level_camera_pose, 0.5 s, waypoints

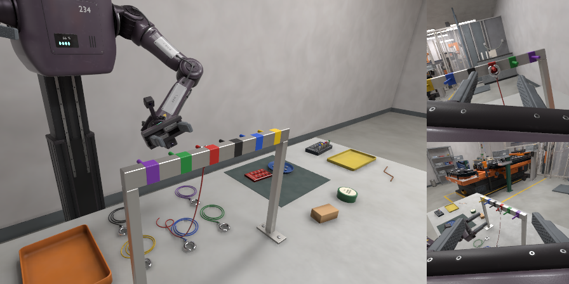R -396 -12 460, 98 17 -5, -5 4 -100, 110. L -86 197 552, 44 -22 -87, -81 33 -49, 64. Camera 492, 1 36 93, 100 -3 0
R401497365598517495495504400110 L479549388544478413419533451064

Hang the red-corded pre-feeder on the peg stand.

done
